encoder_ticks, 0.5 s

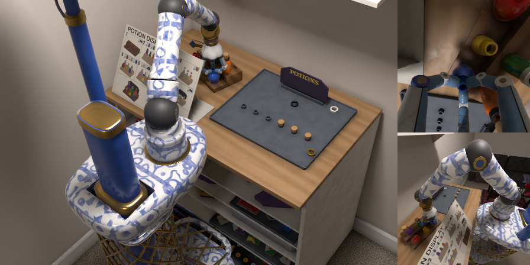R joints -31 44 -13 92 13 45 30, 539 189 74, 1 1 -100, 95 -31 1, 13, tips 0 -16 132, 12 7 133, -13 7 131. Torso joints 587. Base. Camera -722 -920 1409, 50 49 -71, 64 -76 -7
1698,2546,1899,3095,2195,2558,2389,13,0,-16,132,12,7,133,-13,7,131,587,0,0,2048

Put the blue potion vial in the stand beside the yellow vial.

1707,2558,1907,3098,2200,2539,2377,1,0,-9,128,2,1,126,-4,2,125,587,0,0,2048
